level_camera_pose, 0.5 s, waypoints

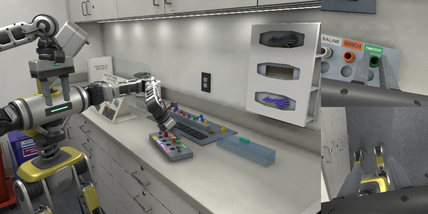R -314 204 740, 0 100 0, -63 0 -78, 47. L 64 515 1134, 52 83 22, 38 0 -92, 17. Base. Camera 610, -1 31 95, 100 4 0
R421551435500600500437500422047 L516629534552583522538500408017 B500500500

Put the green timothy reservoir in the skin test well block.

R422551435 L516633534552583522538500407000
